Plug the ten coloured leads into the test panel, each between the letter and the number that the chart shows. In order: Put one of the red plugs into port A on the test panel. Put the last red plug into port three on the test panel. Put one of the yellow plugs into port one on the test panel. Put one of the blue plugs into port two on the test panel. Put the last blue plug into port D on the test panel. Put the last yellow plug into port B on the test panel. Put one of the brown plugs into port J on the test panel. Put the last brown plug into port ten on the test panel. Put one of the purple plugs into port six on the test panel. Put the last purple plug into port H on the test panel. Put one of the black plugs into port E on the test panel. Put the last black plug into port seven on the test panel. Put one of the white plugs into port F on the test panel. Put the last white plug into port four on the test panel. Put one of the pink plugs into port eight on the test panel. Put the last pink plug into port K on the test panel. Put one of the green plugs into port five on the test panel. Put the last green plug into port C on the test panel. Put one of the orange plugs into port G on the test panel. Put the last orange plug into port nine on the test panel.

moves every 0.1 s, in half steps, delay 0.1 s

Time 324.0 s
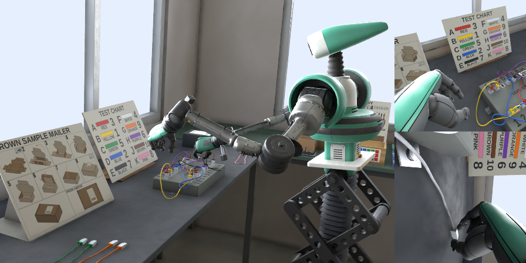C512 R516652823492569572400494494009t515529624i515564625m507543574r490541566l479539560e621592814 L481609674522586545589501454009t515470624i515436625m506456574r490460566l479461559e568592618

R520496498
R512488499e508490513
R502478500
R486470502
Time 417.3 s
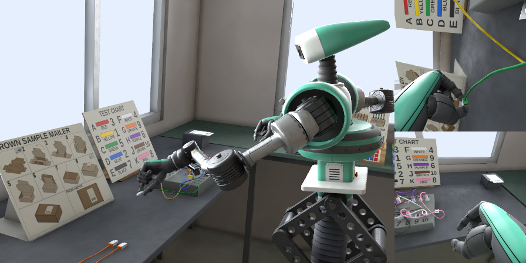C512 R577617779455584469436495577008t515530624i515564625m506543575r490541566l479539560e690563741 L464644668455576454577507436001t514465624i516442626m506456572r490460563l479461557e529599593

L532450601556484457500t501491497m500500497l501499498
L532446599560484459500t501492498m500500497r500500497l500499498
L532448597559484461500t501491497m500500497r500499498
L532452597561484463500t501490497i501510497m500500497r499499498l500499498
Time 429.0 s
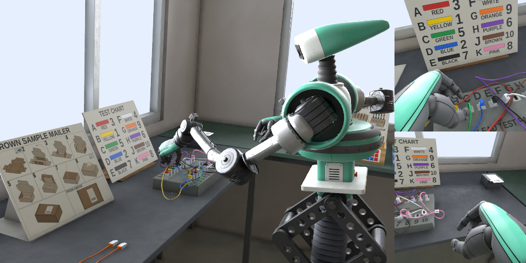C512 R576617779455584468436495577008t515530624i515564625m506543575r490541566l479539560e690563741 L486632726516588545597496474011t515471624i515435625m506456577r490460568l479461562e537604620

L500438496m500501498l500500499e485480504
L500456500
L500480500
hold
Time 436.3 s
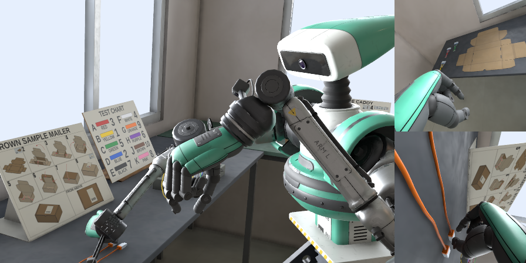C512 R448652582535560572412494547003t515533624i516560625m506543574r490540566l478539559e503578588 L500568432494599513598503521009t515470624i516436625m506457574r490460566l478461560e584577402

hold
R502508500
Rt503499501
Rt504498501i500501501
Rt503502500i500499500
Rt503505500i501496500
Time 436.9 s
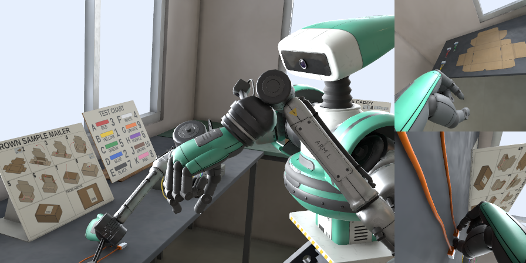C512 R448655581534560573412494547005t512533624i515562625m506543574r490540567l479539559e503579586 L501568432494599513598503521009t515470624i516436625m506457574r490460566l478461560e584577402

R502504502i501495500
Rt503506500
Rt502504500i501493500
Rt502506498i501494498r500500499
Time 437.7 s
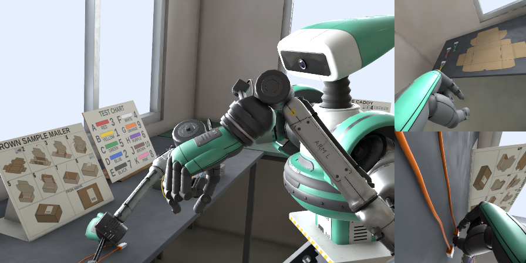C512 R448654581534560573412494547000t514537624i516559626m506544572r490540564l479539558e503578587 L500568432494599513598503521009t515470624i516436625m506457574r490460566l478461560e584577402

R491410493500486500500t501508498i501492498m500500497r500500497l501500498
R485388488500478500500t501507498i501494498m500500497r500500497l500500498e495426542
R482374484500474500500t501509498i501492498m500500497r500500497l500500498e499416542
R480366481500468500500t501511497i501490497m500500497l500500498e505416543
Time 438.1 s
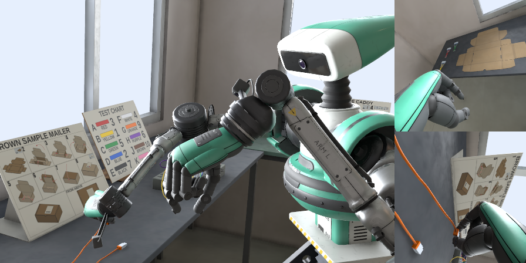C512 R446634579524560576407494535001t514536624i516559626m506544568r490540561l479539555e501567594 L500568432494599513598503521009t515470624i516436625m506457574r490460566l478461560e584577402

R478366481498466498500t502512496i502488496m500500497r500501497l500501498e511420542
R478364481498464500500t501513496i502487496m500500497l500501498e515422538
R480366483500466500500t502511496i502488496e520430537
R481366488500466500500t501507498i501492497m500501498r499501499l500501499e525432539
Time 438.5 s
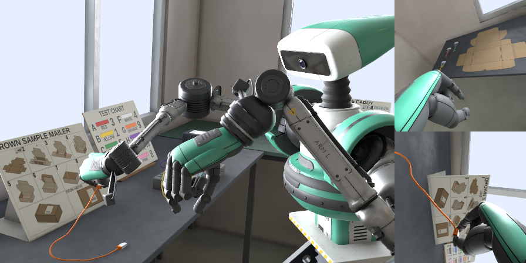C512 R441606575505561579401494512000t513537624i516559626m506544565r490541558l479540552e503550603 L500568432494599513598503521009t515470624i516436625m506457574r490460566l478461560e584576402

R481366492500468500500m500501499
R482364498500470500500i501493498m500500501r499501500l500501500
R484364502500472500500t501508498i501492498r500501500
R485362508498472500500e536452535
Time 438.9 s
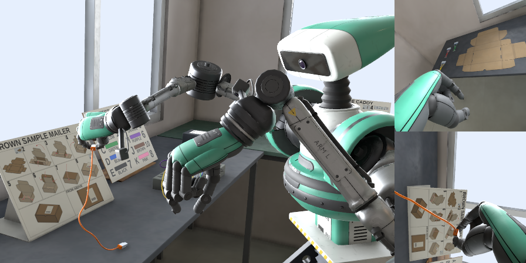C512 R436579574488560579401494489001t513536624i516559626m506545564r490542557l478541552e508538611 L500568432494599513598503521009t515470624i516436625m506457574r490460566l478461560e584577402

R487364510498474500500t502509497i502490497e536454531
R488364513498476500500t502511496i502489496m500501499r500501499e533462526
R490364515500476500500t502512496i502487496e530466520
R488364515500476500500t502514496i502486495l500500499e529466514
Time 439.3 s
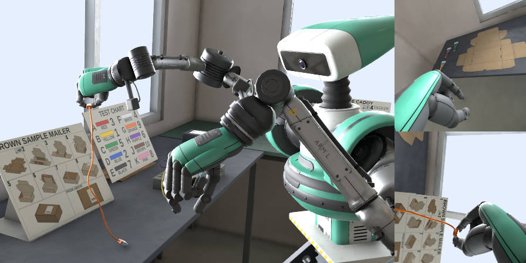C512 R433551576474561575404494472001t514536624i516559626m506545564r490543557l478541552e515529617 L500568432494599513598503521009t515470624i516436625m506457574r490460566l478461560e584576402

R488366515500476502500t502515495i502485495m500500499e523470507
R490376513500478502500e518472500
R493392511500480500500e515474496
R493420509500484500500
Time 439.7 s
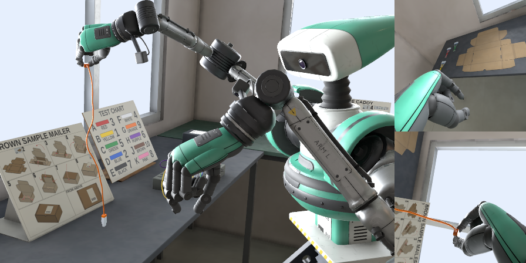C512 R430525579462561570410494457000t513537624i516559626m506545563r490543556l478541551e520523619 L500568432494599513598503521009t515470624i516436625m506457574r490460566l478461560e584577402

R495446505500490500500
R498474504500494500500
R498490502500498502500t502512496i503487495r500500499
Rt501508498i501491497
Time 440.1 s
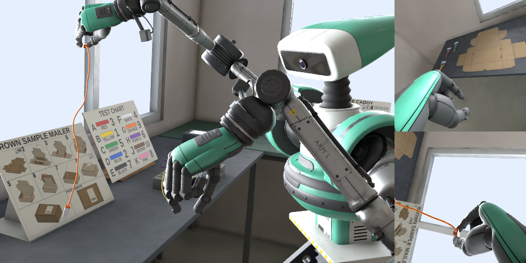C512 R429515579458562567413495451000t513537624i516559626m506545563r490543556l478541551e521519617 L500568432494599513598503521009t515470624i516436625m506457574r490460566l478461560e584576402

Rt501507498i501493498m500500501r500500501l501500501
hold
Rm500500502
Rl500500501 B500496498
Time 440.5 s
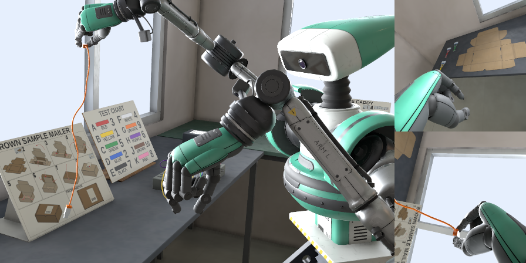C512 R429515579458561567413494451001t513536624i516559626m507545564r490543557l479541552e521520618 L500568432494599513598503521009t515470624i516436625m506457574r490460566l478461560e584576402

B500491494
B500484489
B500478485
B500471482
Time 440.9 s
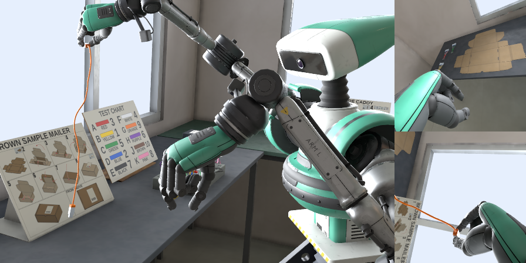C512 R429515586459561568412494453001t513536624i516560626m507545565r490543557l478541552e522520622 L498568438494599514598503519009t515470624i516436625m506457574r490460566l478461560e582577406

B499466478
B499461474
B499456470
B499450467
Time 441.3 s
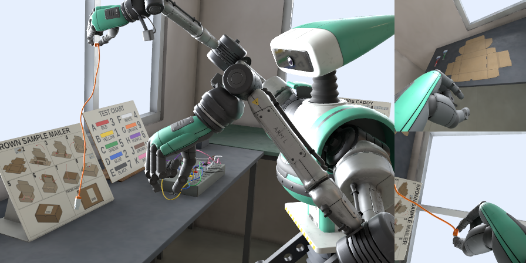C512 R432515612464561570409494459001t513536624i516560626m507545565r490543557l478541552e526520639 L490568459495599514599503512009t515470624i516436625m506457574r490460566l478461560e572577420

B498446465
R501500506 B498442462
B498439460
B497436458
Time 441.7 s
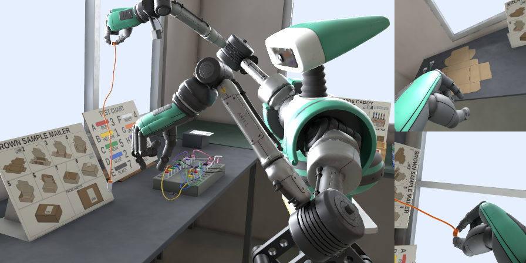C512 R438515650471561574405494468001t513536624i516560626m507545565r490543557l478541552e535520666 L481568493497599514600503502009t515470624i516436625m506457574r490460566l478461560e559577443

B497434457
B497432455
B498431454
B497430454
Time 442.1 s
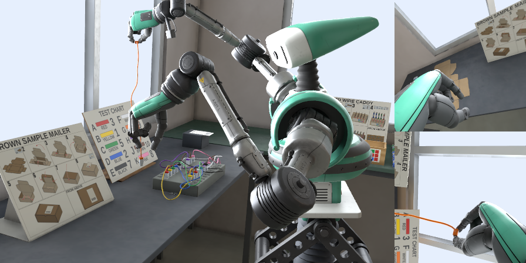C512 R452515695481561577402494480001t513536624i516560626m507545565r490543557l478541552e549520699 L474568534499599514599503489009t515470624i516436625m506457574r490460566l478461560e546576475

B497430454
B497431455
B498433456
B498434457
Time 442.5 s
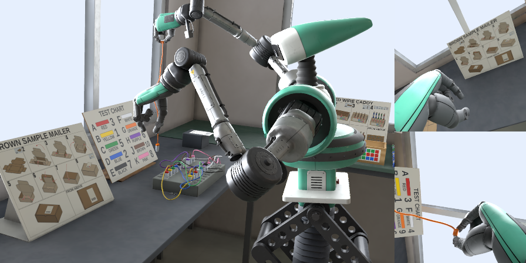C512 R472515741491561578400494493001t513536624i516560626m507545565r490543557l478541552e569520732 L473568577501599514597503477009t515470624i516436625m506457574r490460566l478461560e537576510

B497436458
B497439460
B498443462
R502496496500500500500 B499447465
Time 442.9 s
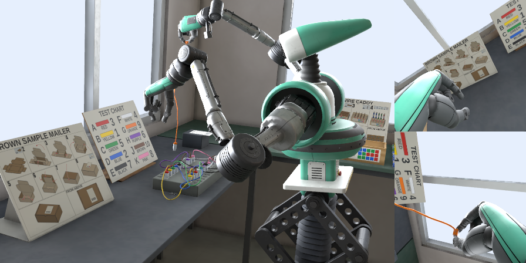C512 R495515779500561579400494505001t513536624i516560626m507545565r490543557l478541552e591520759 L477568617502599514594503465009t515470624i516436625m506457574r490460566l478461560e532576542

B499452468
B499457472
B499462475
B499467478
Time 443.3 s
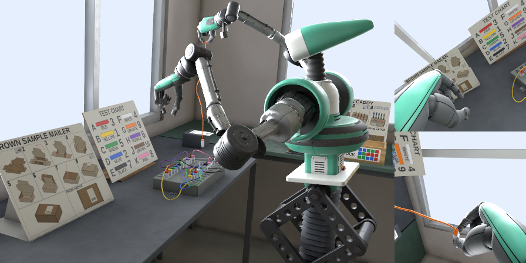C512 R515515806507562579401494513001t513536624i516560626m507545565r490543557l478541552e610520778 L483568645503599514590503457009t515470624i516436625m506457574r490460566l478461560e531576568

B500472482
B500479486
B500485490
B500492494
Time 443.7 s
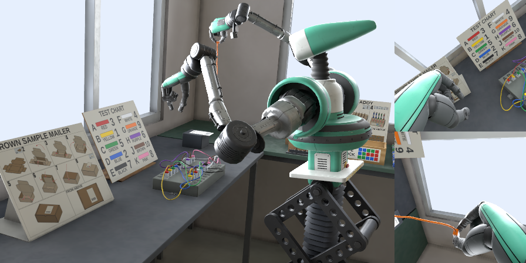C512 R528515820511562578402494518001t513536624i516560626m507545565r490543557l478541552e621520788 L488568661504599513588503453009t515470624i516436625m506457574r490460566l478461560e532576583

hold
hold
hold
hold
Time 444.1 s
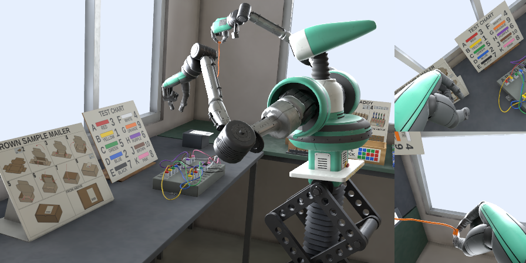C512 R529515821511561578402494519001t513536624i516560626m507545565r490543557l478541552e624520790 L488568663504599514588503452009t515470624i516436625m506457574r490460566l478461560e532576585

hold
hold
R506500519
R509498537
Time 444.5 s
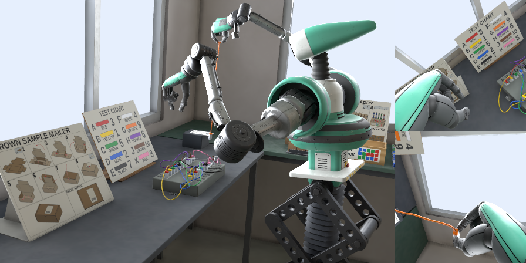C512 R529515821511561578402494519001t513536624i516560626m507545565r490543557l478541552e624520790 L488568663504599514588503452009t515470624i516436625m506457574r490460566l478461560e532576585

R516500552
R517500557
R517500561
R517500561
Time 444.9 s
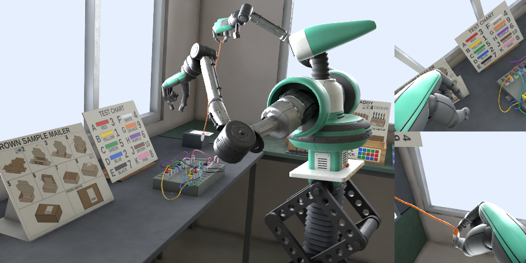C512 R531515832511561578402494519001t513536624i516560626m507545565r490543557l478541552e625522792 L488568663504599514588503452009t515470624i516436625m506457574r490460566l478461560e532577585

R516500563
R520500569r500499501e509506505
R526498586498500502500e505506505
R530500600t501509498i501491497e501508504
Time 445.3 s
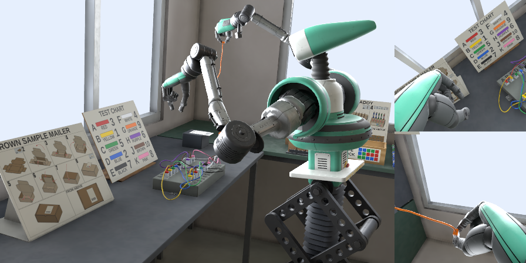C512 R535515846511562578402494519001t513536624i516560626m507545565r490542558l478541552e627524793 L488568663504599514588503452009t515470624i516436625m506457574r490460566l478461560e532577585

R528516600t502510497i502489496m500500499r500501499l500500499
R525534590500500500500t502511497i502488496r500501498
R521550575t502513496i502487496m500500498
R518560565498500500500t503515495i502486495
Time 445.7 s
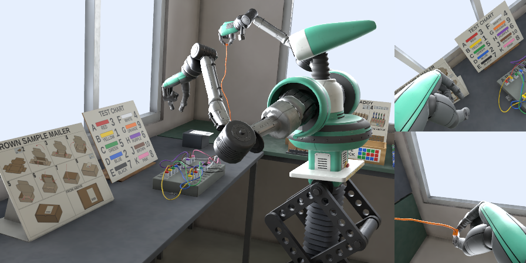C512 R540520865511563577402494519001t513536625i516559626m507545564r490543557l478541552e626527795 L488568663504599514588503452009t515470624i516436625m506457574r490460566l478461560e532577585

R517566559t502510497i501490497
R515568554t502507498i501493498
R508568535498500502500m500500501
R497564508r500500501l501500501e519522510
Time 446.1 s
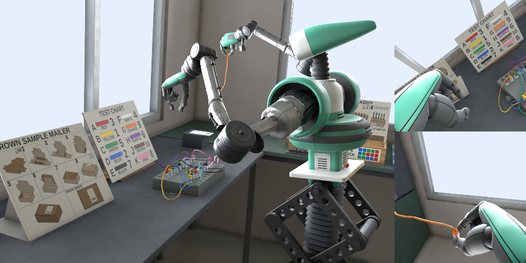C512 R543533877511564576402495519001t513536625i516559626m507545563r490543556l478541551e628533798 L488568663504599514588503452009t515470624i516436625m506457574r490460566l478461560e532577585

R487552476m500500502e523512507
R480540453498498502500
R476534437t501508497
R473532428496500500500t501510497i501491497
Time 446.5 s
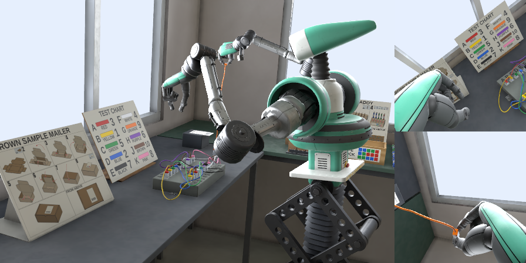C512 R540544871510565575402494519001t514536625i516559626m507545565r490543558l479541552e632537799 L488568663504599514588503452009t515470624i516436625m506457574r490460566l478461560e532577585

R465532411496500500500t501511496i501489496m500500499r500500499l500500499
R459534396494500501500t502513496i501488495m500500498
R458534388494500501500t503514495i502487495e490498499
R458534386494500501500t503515495i503485495r499500499e482490496
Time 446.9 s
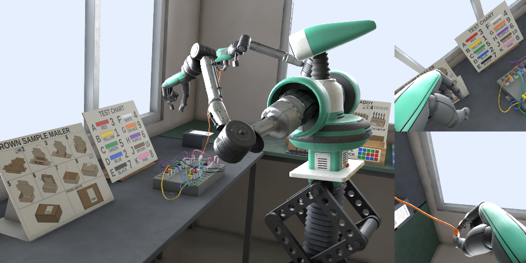C512 R533551852509567573402494519001t513536624i516559625m507545564r490543557l478541551e634538800 L488568663504599514588503452009t515470624i516436625m506457574r490460566l478461560e532576585

R456532388494500501500
R456532388492500501500
R456532388492500501500
R456532388492500501500e453490488
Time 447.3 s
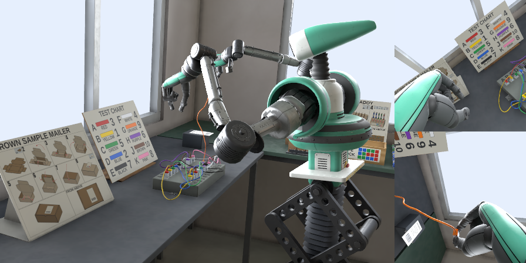C512 R525557832509570571402493519000t513536624i517559626m507545563r490543556l478541551e629537799 L488568663504599514588503452009t515470624i516436625m506457574r490460566l478461560e532576585

R457534390488500501500e449490486
R459540392482502502500e446492483
R460562402467504506500t503513496i501488495
R462580415452506510500t502508498i500492497
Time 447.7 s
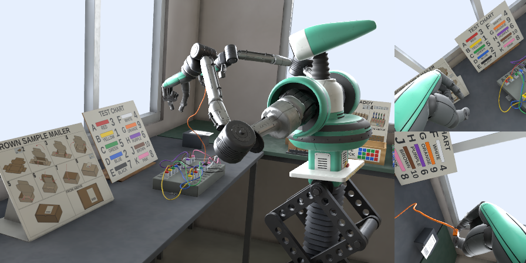C512 R516566806508577563402494520000t513536624i517559626m507545563r489543556l478541551e619535796 L488568663504599514588503452009t515470624i516436625m506457574r490460566l478461560e532576585

R465594425440508515500i500493498
R466602429433508518500t503510497i501491497
R468606434431508520500t502511497i501489497e495554509
R468606434431508520500t502512496i501487496
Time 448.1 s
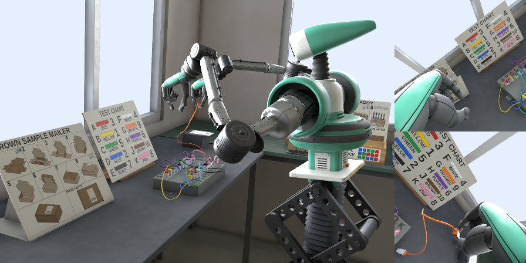C512 R509587789502597525404495528001t514536624i516559626m507545563r489543556l478541551e613543796 L488568663504599514588503452009t515470624i516436625m506457574r490460566l478461560e532576585

R468608434433508522500t502514495i502486495
R468612434433508522500t502515495i502485494
R470614434433508524500
R470612436435508524500e504580497
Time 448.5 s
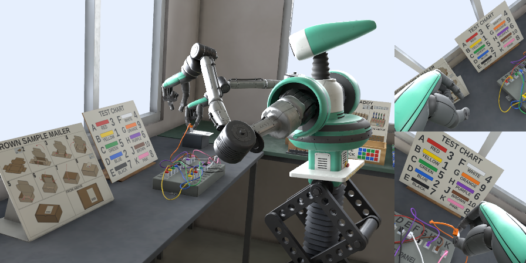C512 R502609773490597478406498535000t514536624i516559626m507545563r489543556l478541551e613557798 L488568663504599514588503452009t515470624i516436625m506457574r490460566l478461560e532576585

R475606444443508523500e501574492
R480592453455508519500
R489574472472506513500
R495552489
